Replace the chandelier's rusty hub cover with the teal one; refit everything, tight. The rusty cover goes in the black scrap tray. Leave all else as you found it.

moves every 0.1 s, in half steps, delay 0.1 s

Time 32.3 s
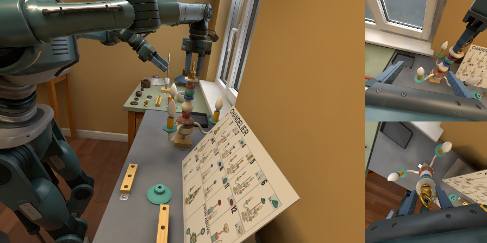C525 R515538450500600500573500431046e475494387 L488540475583556501501500400110e403520537

R500502500500546500500e499492498
R502500499500588500500
R500498500499608498500
R500500500499612498500
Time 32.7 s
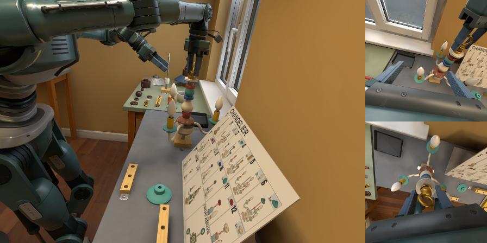C525 R515539450500600500528500404046e474493387 L488540475583556501501500400110e402520537

R500500500500614500500
R500500500500614500500
R500500500499612498500
R498500501499612498500
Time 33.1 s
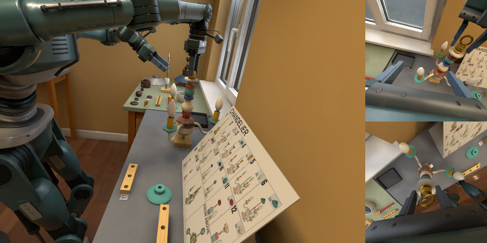C525 R515539450500600500448500414046e474492387 L488540475583556501501500400110e402520537

R498500501502614499500
R500500500502614499500
R502500499499614498500
R500500500499614498500
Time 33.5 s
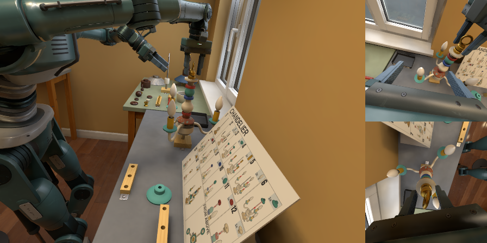C525 R515539450500600500402500481046e474491387 L488540475583556501501500400110e402520537

R500500500500612500500
R502498499500614500500
R500498500500614500500e495488504
R498500501499612498500
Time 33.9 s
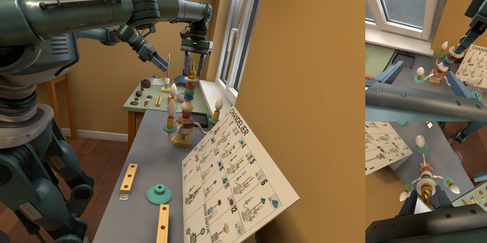C525 R515538450500600500420500559046e474490387 L488541475583556501501500400110e402520537

R498500501499612498500
R500500500499614498500
R502500499500614500500
R500500500500612500500
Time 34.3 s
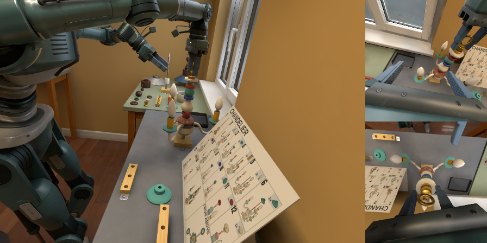C525 R515539450500600500500500600046e473489388 L488540475583556501501500400110e402520537

R500500500499612498500
R500500500499614498500
R500500500499614498500
R500500500500612500500
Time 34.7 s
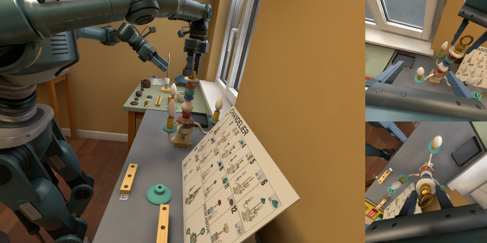C525 R515539450500600500566500575046e472488388 L488540475583556501501500400110e402520537

R500500500500612500500
R500500500499614498500
R500500500499614498500
R500500500500606500500
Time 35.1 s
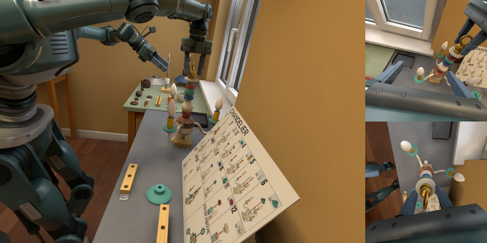C525 R515539450500600500600500502046e472487388 L488540475583556501501500400110e402520537

R500500500500568500500
hold
hold
hold
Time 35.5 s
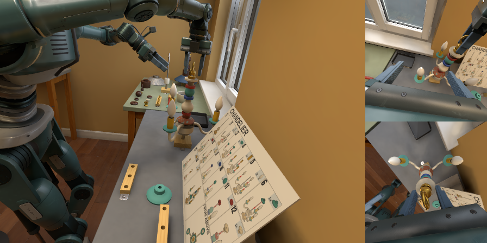C525 R515539450500600500596500473046e472486388 L488540475583556501501500400110e402520537

R500500500500500500460
R500500500500500500460
R500500500500500500460
hold
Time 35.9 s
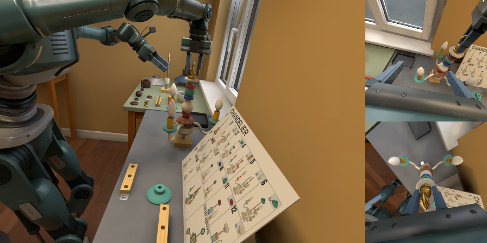C525 R515539450500600500596500473025e472486388 L488540475583556501501500400110e402520537

hold
hold
R500500500500476500500
R500500500500432500500
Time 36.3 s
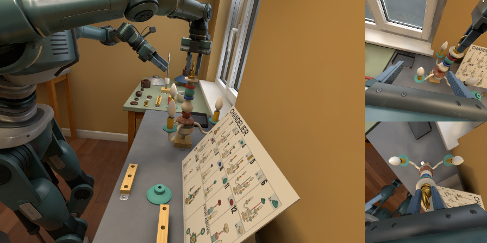C525 R515538450500600500598500479025e472486388 L488540475583556501501500400110e402520537

R502500499500400500500
R502500499501388502500
R502500499501386502500
R502500499501388502500e502500499
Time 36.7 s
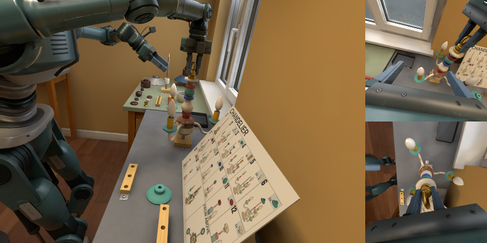C525 R515538450500600500585500553025e473488388 L488540475583556501501500400110e402520537

R502500499501388502500
R502500499500388500500
R502500499500388500500
R503500500500388500500
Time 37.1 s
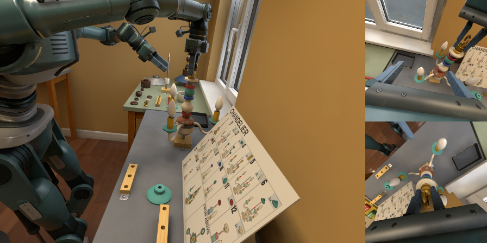C525 R515538450500600500519500598025e473488387 L488540475583556501501500400110e402520537

R503500500500386500500
R503500500500386500500
R503500500501388502500
R503500500501388502500
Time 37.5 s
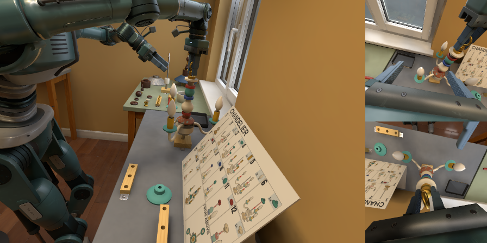C525 R515538450500600500433500574025e474490387 L488540475583556501501500400110e402520537

R501500502500386500500
R501500502501386502500
R501500502501388502500
R501500502501388502500
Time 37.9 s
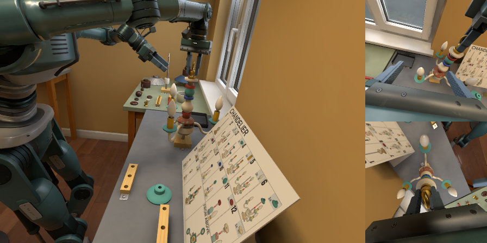C525 R515538450500600500401500511025e474491387 L488540475583556501501500400110e402520537

R501500502501386502500
R501500502501386502500
R501500502501388502500
R501500502501388502500
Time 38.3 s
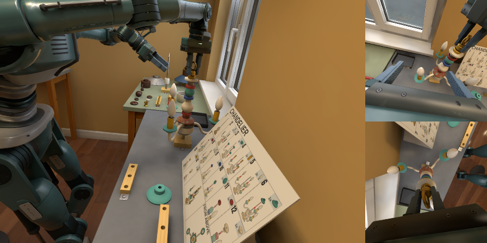C525 R515538450500600500425500434025e474492387 L488540475583556501501500400110e402520537

R500500500500388503500
R500500500498388501500
R500500500500386500500
R500500500500386500500
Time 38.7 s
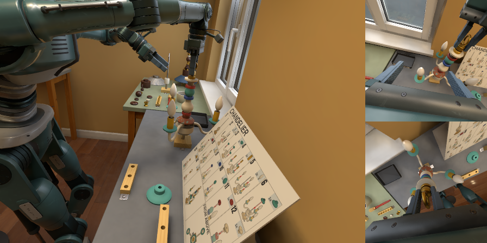C525 R515538450500600500497500400025e475493386 L488540475583556501501500400110e402520537

R500500500498388501500
R500500500500388503500
R500500500501412502500
R500500500500454500500
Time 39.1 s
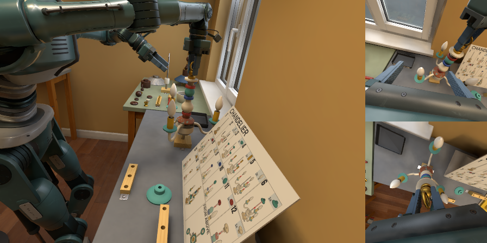C525 R515538450500600500566500425025e475494387 L488540475583556501501500400110e402520537

hold
hold
R500500500500500500521
hold
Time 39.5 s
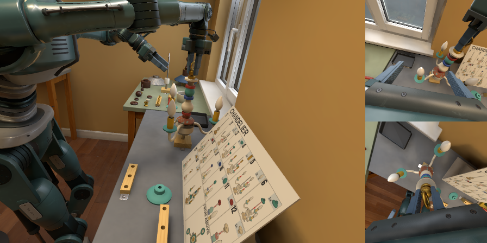C525 R515538450500600500571500429025e475494387 L488540475583556501501500400110e402520537

hold
hold
hold
hold
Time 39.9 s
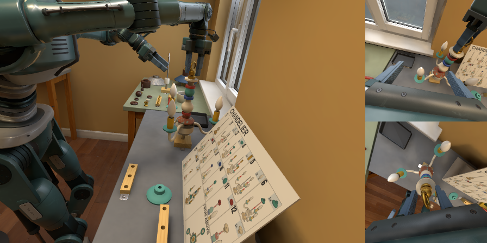C525 R515538450500600500571500429046e475494387 L488540475583556501501500400110e402520537

R500500500500508500500
R500500500500546500500
R500500500500588500500e497490500
R500500500499608498500
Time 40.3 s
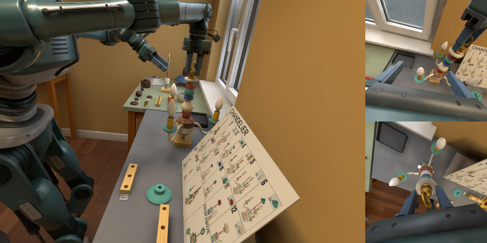C525 R515538450500600500545500410046e475493387 L488540475583556501501500400110e402520537

R500500500499612498500
R500500500500612500500
R500500500500614500500
R500500500499614498500
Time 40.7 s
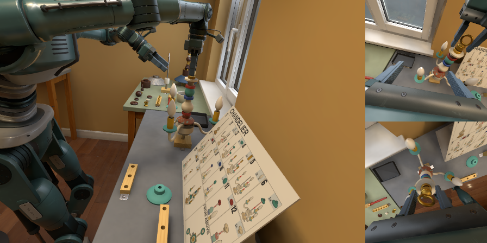C525 R515538450500600500464500407046e474492387 L488540475583556501501500400110e402520537

R498500501500612497500
R500500500500612497500
R502500499500614500500
R500500500500614500500
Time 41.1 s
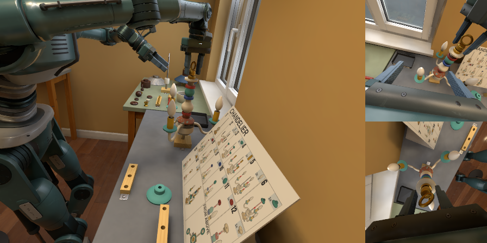C525 R515538450500600500407500463046e474491387 L488540475583556501501500400110e402520537

R498500501500612500500
R500500500499612498500
R502500499499612498500
R500500500499614498500
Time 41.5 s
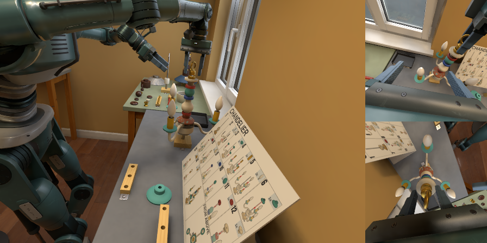C525 R515538450500600500410500543046e474491387 L488540475583556501501500400110e402520537

R500500500502612499500
R500500500502614499500e497486500
R500500500500614500500
R498498501499612498500
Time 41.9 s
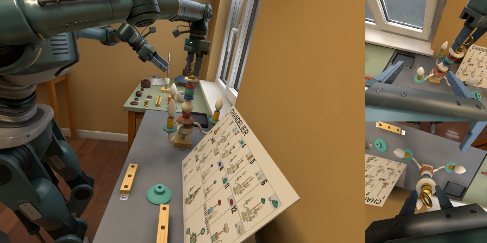C525 R515538450500600500471500596046e473489387 L488541475583556501501500400110e402520537

R500498500499612498500
R500500500500612500500
R500500500500612500500
R500500500500612500500
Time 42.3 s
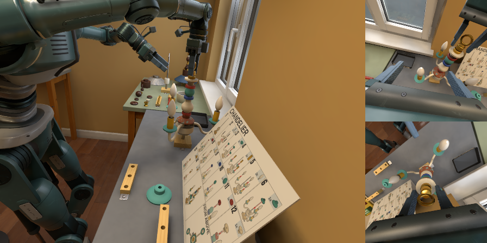C525 R515538450500600500559500581046e473488388 L488540475583556501501500400110e403520537

R500500500499614498500
R500500500499614498500
R500500500500606500500
R500500500500568500500
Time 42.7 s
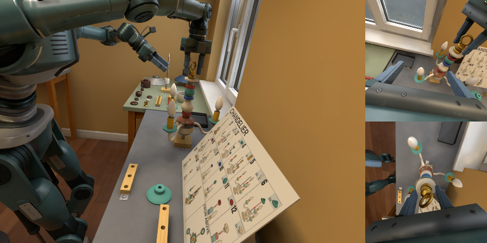C525 R515538450500600500597500523046e472486388 L488540475583556501501500400110e403520537

hold
hold
hold
R500500500500500500460
R500500500500500500460
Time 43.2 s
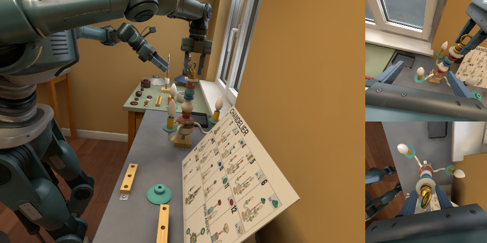C525 R515538450500600500599500512045e472486388 L488540475583556501501500400110e403520537

R500500500500500500460
R500500500500500500464
hold
hold
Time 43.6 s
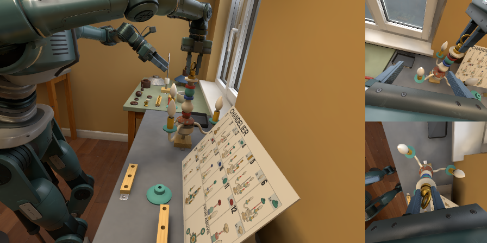C525 R515538450500600500599500512025e472486388 L488540475583556501501500400110e403520537

R502500499500476500500
R502500499500436500500
R502500499501408502500
R502500499501398502500
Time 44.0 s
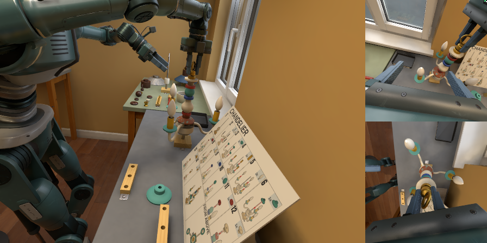C525 R515538450500600500587500549025e472487388 L488540475583556501501500400110e402520537

R502500499501396502500
R502498499501396502500
R502498499501396502500
R502498499501396502500
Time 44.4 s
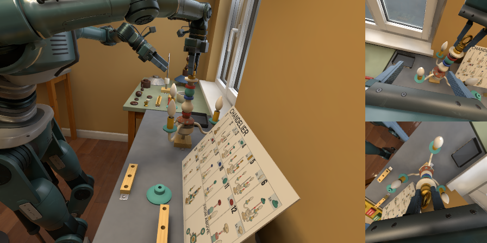C525 R515538450500600500529500596025e473488387 L488540475583556501501500400110e402520537

R503498500501396502500
R503498500501396502500
R503498500500396503500
R503498500500394503500
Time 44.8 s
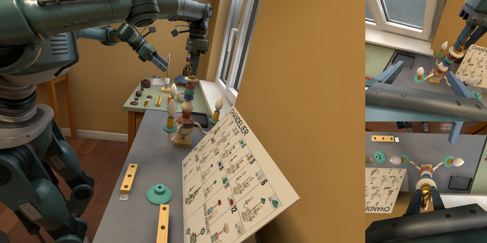C525 R515538450500600500446500584025e473490387 L488540475583556501501500400110e403520537

R503496500501394502500
R501496502501396502500
R501496502501396502500
R501496502501396502500
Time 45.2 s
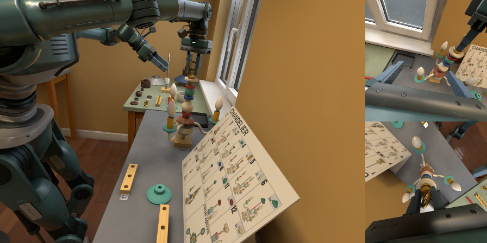C525 R515538450501600500406501533025e474491387 L488540475583556501501500400110e403520537

R501496502501396502500
R501496502500394503500
R501496502500394503500
R501494502500396503500
